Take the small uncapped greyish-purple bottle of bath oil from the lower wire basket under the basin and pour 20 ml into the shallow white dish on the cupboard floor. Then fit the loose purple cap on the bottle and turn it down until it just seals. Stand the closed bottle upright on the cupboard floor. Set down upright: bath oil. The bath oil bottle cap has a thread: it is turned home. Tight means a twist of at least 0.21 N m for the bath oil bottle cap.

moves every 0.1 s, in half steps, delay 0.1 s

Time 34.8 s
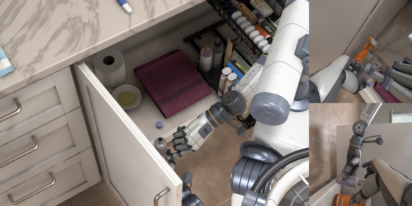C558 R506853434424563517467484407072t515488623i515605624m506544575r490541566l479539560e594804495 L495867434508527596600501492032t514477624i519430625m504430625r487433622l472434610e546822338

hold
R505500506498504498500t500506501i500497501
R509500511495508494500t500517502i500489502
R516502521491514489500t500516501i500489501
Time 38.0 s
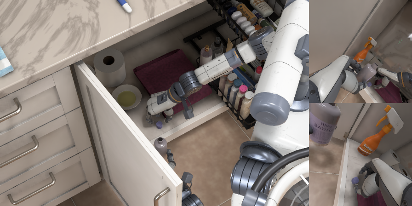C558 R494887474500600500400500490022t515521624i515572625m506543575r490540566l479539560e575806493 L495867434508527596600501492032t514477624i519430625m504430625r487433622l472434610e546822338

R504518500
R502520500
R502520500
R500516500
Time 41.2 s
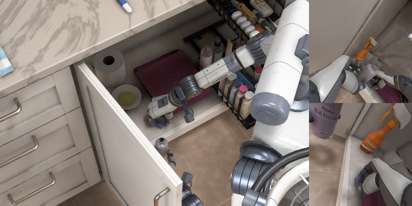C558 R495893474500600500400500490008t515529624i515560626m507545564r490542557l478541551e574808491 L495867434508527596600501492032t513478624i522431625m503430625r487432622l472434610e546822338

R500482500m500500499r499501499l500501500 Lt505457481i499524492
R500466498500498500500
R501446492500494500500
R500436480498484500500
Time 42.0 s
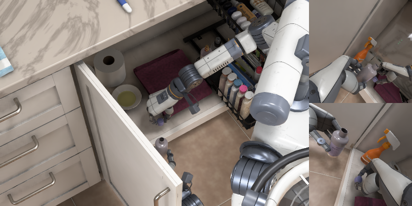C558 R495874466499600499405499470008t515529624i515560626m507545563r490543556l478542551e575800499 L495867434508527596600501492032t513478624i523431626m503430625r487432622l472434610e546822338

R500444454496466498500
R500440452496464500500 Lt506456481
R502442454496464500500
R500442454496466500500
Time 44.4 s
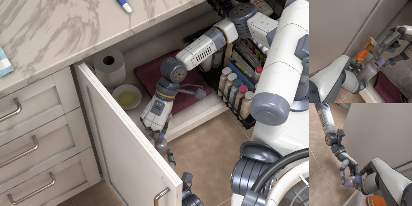C558 R495847438501600492447494416008t515529624i515560626m507545563r490543556l478542551e559789501 L495867434508527596600501492032t516478624i522431626m504431625r487434621l472434610e546822338

R500502500
hold
hold
hold
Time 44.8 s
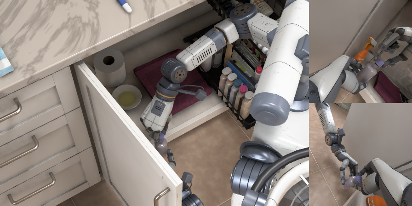C558 R495847438500600492447493416008t515529624i515560626m507545563r490543556l478542551e559789501 L495867434508527596600501492032t516478624i522431626m504431625r487434621l472434610e546822338

hold
hold
hold
hold
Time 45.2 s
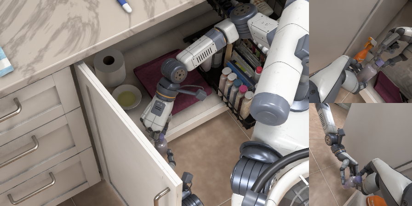C558 R495847438500600492447493416008t515529624i515560626m507545563r490543556l478542551e559789501 L495867434508527596600501492032t516478624i522431626m504431625r487434621l472434610e546822338

R500502500
R500504500
R500506498
R500506498
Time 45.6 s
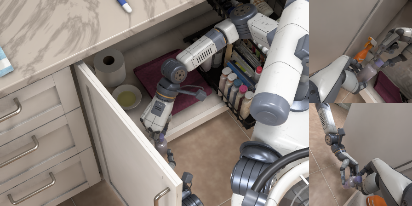C558 R495848437500600492447493416008t515529624i515560626m507545563r490543556l478542551e559789501 L495867434508527596600501492032t516478624i522431626m504431625r487434621l472434610e546822338

R500508500
R500510500
R500510500
R500508500
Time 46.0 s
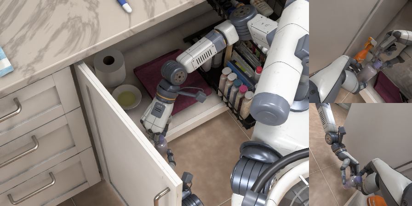C558 R495850437500600492447493416008t515529624i515560626m507545563r490543556l478542551e559790500 L495867434508527596600501492032t516478624i522431626m504431625r487434621l472434610e546822338

R500506498
R500506498 Lt503456481r501505499
hold
hold
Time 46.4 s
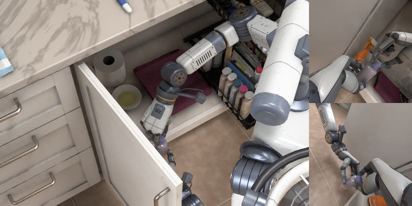C558 R495851437500600492447493416008t515529624i516560626m507545563r490543556l478542551e559791500 L495867434508528596600500492032t515478624i522431626m504431625r487434621l472434610e546822338

R500500500 L500500500
hold
hold
hold
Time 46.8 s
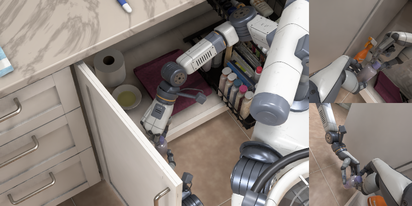C558 R495851437500600492447493416008t515529624i516560626m507545563r490543556l478542551e559791500 L495867434508527596600500492032t515478624i522431626m504431625r487433621l472434610e546822338

hold
hold
Rt500507498i501493498m500500501r500500501l500500501
Rt500496500i500504500m500500502r500499502 Li498526490
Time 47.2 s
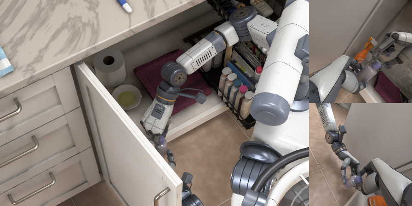C558 R495851437500600492447493416008t515529624i516560626m507545563r490543556l478542551e559791500 L495867434508528596600500492032t515478624i522431626m504431625r487433621l472434610e546822338

Rt499495500i501505500m500500503r500499502l500499502
Rt494497500i505503500r500499502l501499502
Rt489501500i510499500m500500502r500500502l501499502
Rt487506500i513494500m500500502r500500502
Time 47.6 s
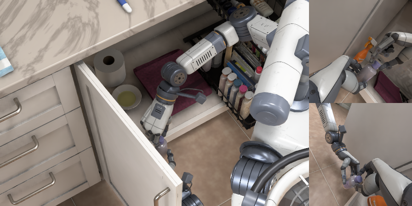C558 R495851437500600492447493416015t512525624i519564626m507545566r490541558l478541553e559791500 L495867434508527596600501492032t515478624i520431625m503431625r487434621l472434610e546822338

Rt491508500i509493500l500500501
Rt498509500i502492499m500500502r500500501l500500501
Rt506511499i496489497r500500501
Rt510512498i493487496l501500501
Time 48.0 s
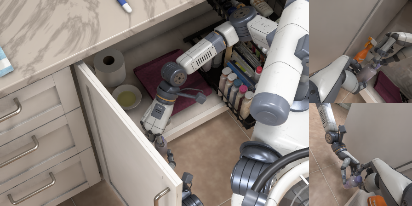C558 R495851437500600492447493416002t502534624i529556625m507545568r490541560l478541555e559791500 L495867434508527596600501492032t515478624i520431625m503431625r487434621l472434610e546822338

Rt511507499i494490497
Rr500500501
Rt511507499i495491496m500500501
Rt510509498i494490496
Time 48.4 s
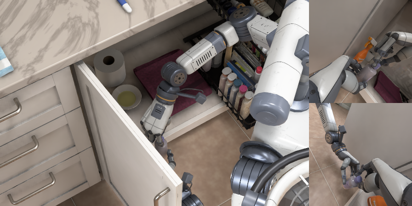C558 R495851437500600492447493416003t505533625i526556626m507545569r490541561l479540555e559791500 L495867434508528596600501492032t515478624i520431625m503431625r487434621l472434610e546822338

Rt511510497i494490495
Rt511511496i494489495l500500501
Rt511512496
Rt510514496i497488496
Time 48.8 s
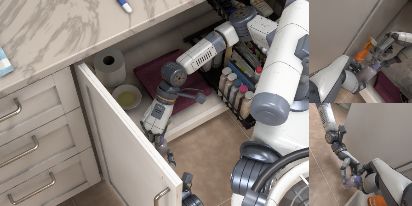C558 R495851437500600492447493416008t511529625i519559626m507545569r490541562l478540556e559791500 L495867434508527596600501492032t515478624i520431625m503431625r487434621l472434610e546822338

hold
Rt503500500i498500500
Rt500497499i499503499
Rt499496499i499504499
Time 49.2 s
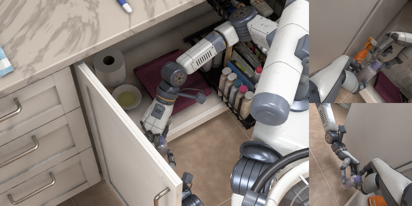C558 R495851437500600492447493416010t517528625i515562626m507545569r490541562l478540556e559791500 L495867434508527596600501492032t515478624i520431625m503431625r487434621l472434610e546822338

Rt496497499i503502499
Rt490500500i508500500
Rt486504500i513496500
Rt487507500i512494500
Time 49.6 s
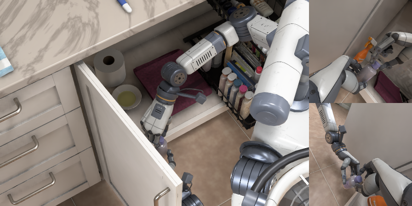C558 R495851437500600492447493416014t510525624i521564626m507545570r490541562l478540556e559791500 L495867434508528596600501492032t515478624i520431625m503431625r487434621l472434610e546822338

Rt494508500i506492500
Rt503510500i498490499
Rt509512499i493487497
Rt511508499
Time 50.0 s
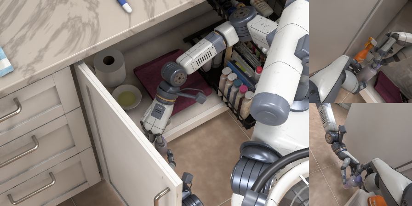C558 R495851437500600492447493416001t503534624i529555626m507545570r490541562l478540556e559791500 L495867434508528596600501492032t515478624i520431625m503431625r487434621l472434610e546822338

hold
Rt510507499i494491496
Rt510508498i494490495
Rt511509497i494490495
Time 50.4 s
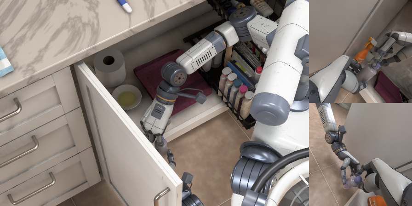C558 R495851437500600492447493416004t506532625i525557626m507545570r490541562l478540556e559791500 L495867434508528596600501492032t515478624i520431625m503431625r487434621l472434610e546822338

Rt511511496i495489495
Rt510512496i495489495
Rt509513496i496488495
Rt508514496
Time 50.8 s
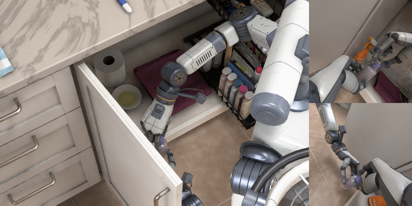C558 R495851437500600492447493416009t512529625i518560626m507545570r490541562l478540556e559791500 L495867434508527596600501492032t515478624i520431625m503431625r487434621l472434610e546822338

Rt503501500i498500500
Rt502498500i500502500
Rt500496500i499504500
Rt498497499i501502499
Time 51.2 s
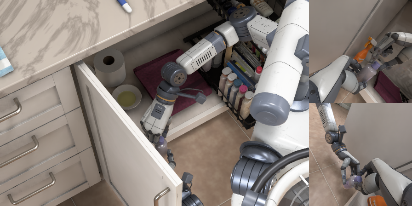C558 R495851437500600492447493416012t517527625i515563626m507545570r490541562l478540556e559791500 L495867434508528596600501492032t515478624i520431625m503431625r487434621l472434610e546822338

Rt493499499i506501499
Rt487503500i511497500 Lt503456481
Rt486506500i513494500
Rt491507500i509493500
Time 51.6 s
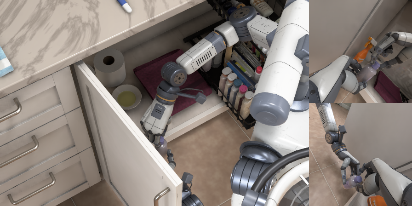C558 R495851437500600492447493416013t507526624i524563626m507545570r490541562l478540556e559791500 L495867434508528596600501492032t515478624i520431625m503431625r487434621l472434610e546822338

Rt499509500i501491499
Rt507511499i495489497
Rt510512498i493487496
Rt511507499i495491497
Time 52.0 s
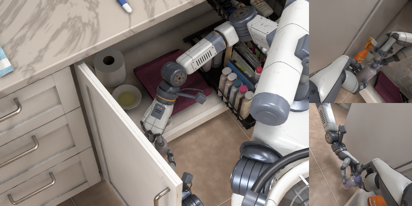C558 R495851437500600492447493416000t503535624i528555625m507545570r490541562l478540556e559791500 L495867434508528596600501492032t515478624i520431625m503431625r487434621l472434610e546822338

Ri494491497
Rt510507499i494491496
Rt510509497i494490495
Rt511510496i495490495
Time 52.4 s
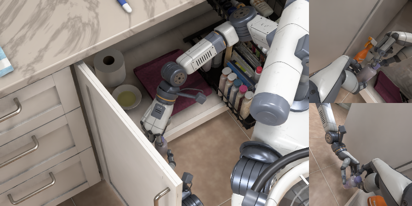C558 R495851437500600492447493416005t507531625i525557626m507545570r490541562l478540556e559791500 L495867434508528596600501492032t515478624i520431625m503431625r487434621l472434610e546822338

Rt511511496i495489495
Rt510512496i495488495
Ri497488496
Rt507514496
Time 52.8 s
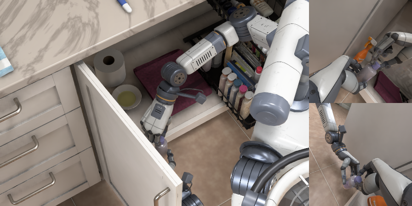C558 R495851437500600492447493416009t514528625i517560626m507545570r490541562l478540556e559791500 L495867434508527596600501492032t515478624i520431625m503431625r487434621l472434610e546822338

Rt502500500i499501500
Rt501496500i499504500
Rt500496500
R500502500t495498500i503502500
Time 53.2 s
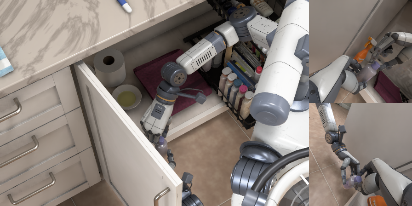C558 R495851437500600492447493416013t517526625i515563626m507545570r490541562l478540556e559791500 L495867434508528596600501492032t515478624i520431625m503431625r487434621l472434610e546822338

Rt489501500i509499500
Rt486505500i513495500
Rt488507499i512494499
Rt496508500i504492499
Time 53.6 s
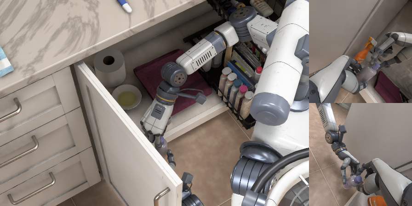C558 R495851437500600492447493416011t504528625i527561626m507545570r490541562l478540556e559791500 L495867434508528596600501492032t515478624i520431625m503431625r487434621l472434610e546822338

Rt505511499i497490498
Rt510513499i493487497
Rt511508499i494490497
hold
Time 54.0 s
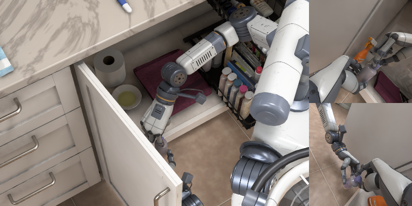C558 R495851437500600492447493416001t504535625i528556626m507545570r490541562l478540556e559791500 L495867434508528596600501492032t515478624i520431625m503431625r487434621l472434610e546822338

Rt510507498i495490496
Rt510509497i494490495
Rt510510497i494490495
Rt510511496i494490495
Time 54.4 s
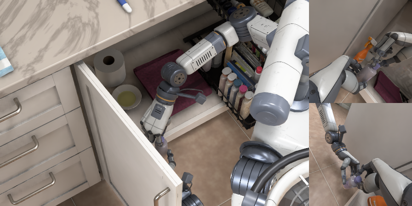C558 R495851437500600492447493416005t508531625i524558626m507545570r490541562l478540556e559791500 L495867434508527596600501492032t515478624i520431625m503431625r487434621l472434610e546822338

Rt509512496i495489495
Rt509513496
Ri499487496
Rt502500500i498500500
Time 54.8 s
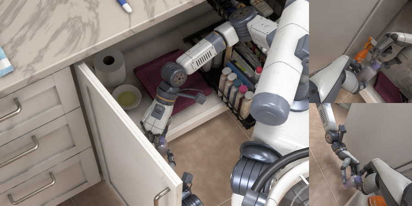C558 R495851437500600492447493416009t515529625i517560626m507545570r490541562l478540556e559791500 L495867434508527596600501492032t515478624i520431625m503431625r487434621l472434610e546822338

Rt501497500i499503500
Rt500496500i499504500
Rt498497499i502503499
Rt492499500i507500500
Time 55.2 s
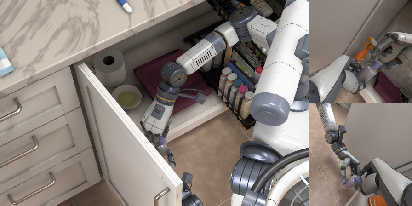C558 R495851437500600492447493416013t517526625i515563626m507545570r490541562l478540556e559791500 L495867434508528596600501492032t515478624i520431625m503431625r487434621l472434610e546822338

Rt486503500i512497500
Rt486507500i513494500
Rt492508499i507493499
Rt501510499i499490498
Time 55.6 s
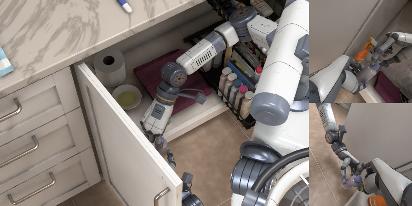C558 R495851437500600492447493416008t502529625i529560626m507545570r490541562l478540556e559791500 L495867434508528596600501492032t515478624i520431625m503431625r487434621l472434610e546822338

Rt508512499i494488497
Rt510512499i493487497
Rt511507499i494490497
Rt511507499
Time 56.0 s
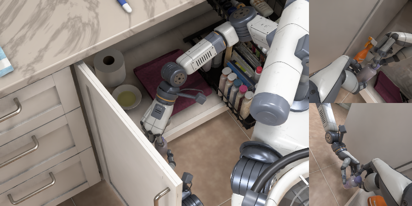C558 R495851437500600492447493416001t503535624i527556626m507545570r490541562l478540556e559791500 L495868434508528596600500492032t515478624i520431625m503431625r487434621l472434610e546822338

Ri495490495
Rt510510497i495490495
Rt510510497i495490495
Rt510511496i495489495
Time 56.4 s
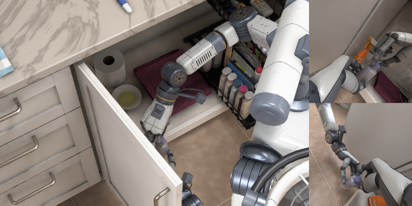C558 R495851437500600492447493416006t508531625i524558626m507545570r490541562l478540556e559791500 L495867434508528596600501492032t514478624i520431625m503431625r487434621l472434610e546822338

Ri496488495
Rt508513496i497488495
Ri498488496
Rt500498500i499502500
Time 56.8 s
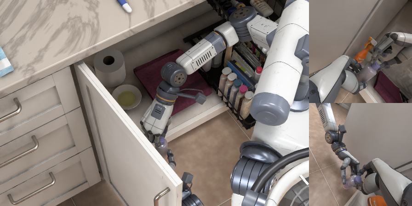C558 R495851437500600492447493416008t515529625i518560626m507545570r490541562l478540556e559791500 L495867434508527596600501492032t514478624i520431625m503431625r487434621l472434610e546822338

Rt498495500i500504500
Rt497496500
Rt494498500i505501500
Rt490502500i509498500
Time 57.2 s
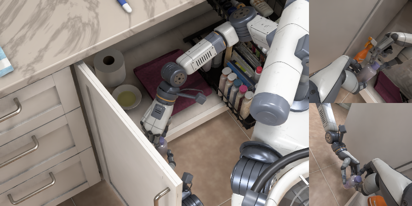C558 R495851437500600492447493416014t513525625i518564626m507545570r490541562l478540556e559791500 L495867434508527596600501492032t514478624i520431625m503431625r487434621l472434610e546822338

Rt488506500i511495500
Rt492507499i508493499
Rt499509499i501492499
Rt506511499i495489498
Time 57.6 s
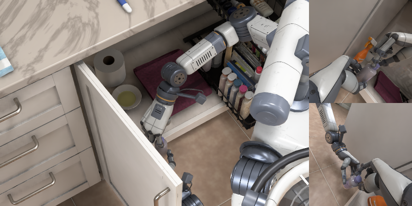C558 R495851437500600492447493416006t501531624i530558625m507545570r490541562l478540556e559791500 L495867434508528596600501492032t514478624i520431625m503431625r487434621l472434610e546822338

Rt510512498i493487496
Rt511507500i494490497
hold
hold
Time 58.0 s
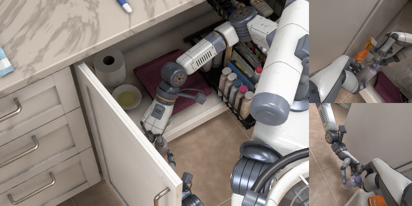C558 R495851437500600492447493416002t504534625i527556626m507545570r490541562l478540556e559791500 L495867434508528596600501492032t514478624i520431625m503431625r487434621l472434610e546822338

Rt509508499i496490496
hold
Ri496490496
hold
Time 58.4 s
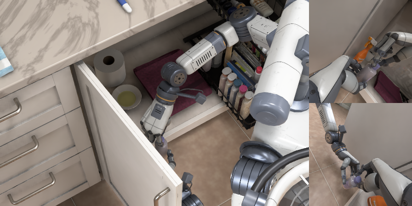C558 R495851437500600492447493416004t506532625i526557626m507545570r490541562l478540556e559791500 L495867434508528596600501492032t514478624i520431625m503431625r487434621l472434610e546822338

Rt508509498
Ri497490496
Rt506511497i497489495
Rt501505499i500495498
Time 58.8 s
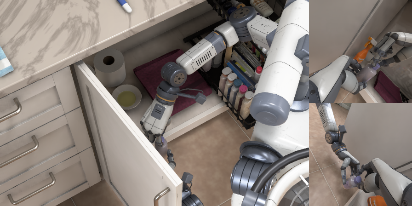C558 R495851437500600492447493416004t506532625i525557626m507545570r490541562l478540556e559791500 L495867434508528596600501492032t514478624i520431625m503431625r487434621l472434610e546822338

Rt496499499i503501499
Rt496497500i502503500
Rt500495500i499504500
Rt506494500i493505500
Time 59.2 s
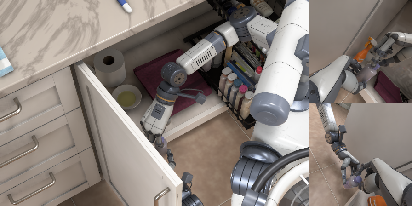C558 R495851437500600492447493416007t502530624i528559626m507545570r490541562l478540556e559791500 L495867434508528596600501492032t514478624i520431625m503431625r487434621l472434610e546822338

Rt511495500i490505500
Rt511496500i490504500
Rt499501500i500501500m500500501
Rt502502500i497502500m499499504r500500502l500499502
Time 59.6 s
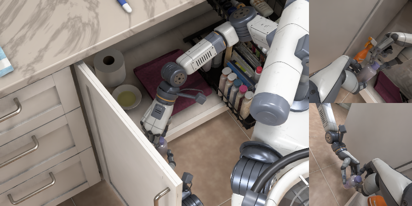C558 R495851437500600492447493416015t514525624i517565626m507545570r490541562l478540556e559791500 L495867434508527596600501492032t514478624i520431625m503431625r487434621l472434610e546822338

Rt502502500i497502500m499499504l501499503
R500502500t504498500i497504500m500499503r500500502l501499503
R502502498504500500500i499503500r500500502
R502504498506500497500m500500501
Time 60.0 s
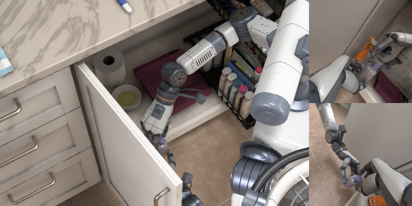C558 R495852437500600492447493416015t515526624i516568626m506544574r490541564l479539559e559791500 L495867434508528596600501492032t514478624i520431625m503431625r487434621l472434610e546822338

Rr500499501
Rr500499501
R500500500
hold
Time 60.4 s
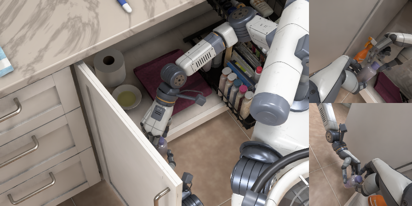C558 R495852437501600494447496416017t515524624i516569626m506544574r490540566l479539560e558791499 L495867434508528596600501492032t514478624i520431625m503431625r487434621l472434610e546822338

hold
Rt500505500i500494500
R500498500
Rt500505500i500494500
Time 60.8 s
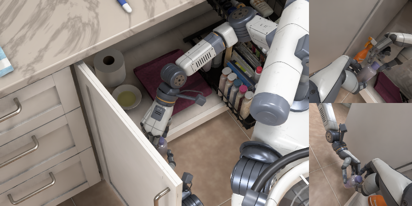C558 R495852437501600494447496416013t515527624i516566626m506544574r490540566l479539560e558791499 L495867434508528596600501492032t514478624i520431625m503431625r487434621l472434610e546822338

Rt500505500i500493500
Rt500499500i500495500
Rt502516495i503483494m500500498r500500499l500500499
Rt504533486i506469484m500500497r500500497l500500497
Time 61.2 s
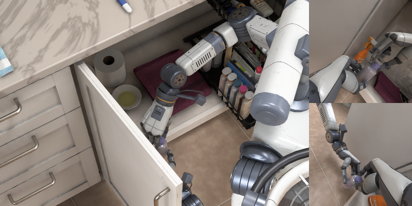C558 R495852437501600494447496416010t515528625i515562627m506544574r490540566l479539560e558791499 L495867434508528596600500492032t514478624i520431625m503431625r487434621l472434610e546822338

R502500500t506545476i509460474m500500497l501500497
Rt506543477m500500497r500500497
Rt506543477i508460475m500500497r500500497l501501497
R500500500i509459474m500500497
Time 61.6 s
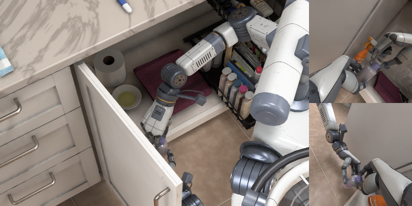C558 R496852437501600494447496416006t514531624i516561625m506544571r490540562l479539557e558791499 L495867434508527596600501492032t514478624i520431625m503431625r487434621l472434610e546822338

Ri509458474m500500497r500500497l500500498
Rt507541478m500500497r500501497l500500498 Lt505456481
hold
Rm500500497r500501498l500501498
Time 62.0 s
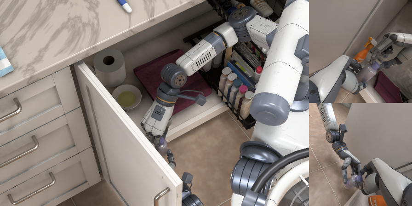C558 R496852437501600494447496416006t514532624i516561625m506544567r490541559l479540554e559791499 L495867434508527596600501492032t515478624i520431625m503431625r487434621l472434610e546822338

hold
Rm500500497r500501498l500501498
hold
hold
